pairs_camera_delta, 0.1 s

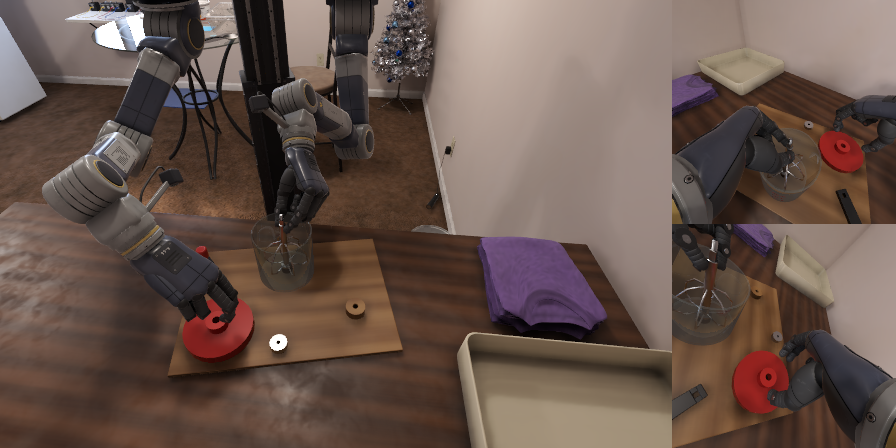R -206 129 546, 0 73 68, 92 27 -29, 56, tips 15 12 124, 24 82 125, 6 82 125, -10 40 66, -21 39 59. L -93 -1 612, -44 88 18, -73 -47 49, 1, tips 15 -36 125, 16 -58 126, 6 -44 68, -10 -41 61, -21 -40 55. Base. Camera 556, 0 -73 -68

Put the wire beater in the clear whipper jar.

R: position x=+0 y=+0 z=+0 rotation rx=+0.0 ry=-0.1 rz=+0.1 grip=+1 thumb thumb_x=+0 thumb_y=+0 thumb_z=+0 index index_x=+0 index_y=+0 index_z=+0 middle middle_x=+1 middle_y=+0 middle_z=+0 ring ring_x=+0 ring_y=+0 ring_z=+1 little little_x=+1 little_y=+0 little_z=+0 | L: position x=+0 y=+0 z=+0 grip=-1 thumb thumb_x=-1 thumb_y=+0 thumb_z=+0 index index_x=+0 index_y=+0 index_z=+1 middle middle_x=+0 middle_y=+0 middle_z=+1 ring ring_x=+0 ring_y=+0 ring_z=+0 little little_x=+0 little_y=+0 little_z=+0 | base forward=+0 left=+0 turn_left=+0.0
